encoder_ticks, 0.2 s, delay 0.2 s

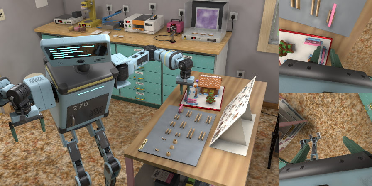R joints 34 115 16 127 123 -92 40, 328 -375 261, 0 0 -100, 0 -100 0, 110. L joints 114 116 -87 111 -89 90 -61, 250 624 91, -1 1 -100, -83 -55 0, 32. Torso joints 400. Base. Camera 1457 -499 1012, -74 47 -49, 56 83 -4
2436,3353,2230,3491,3451,997,2499,110,3345,3364,1061,3309,1031,3072,1349,32,400,0,0,2048

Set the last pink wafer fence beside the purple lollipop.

2434,3351,2228,3493,3448,999,2499,110,3352,3274,1054,3383,1029,3072,1495,32,401,0,0,2048
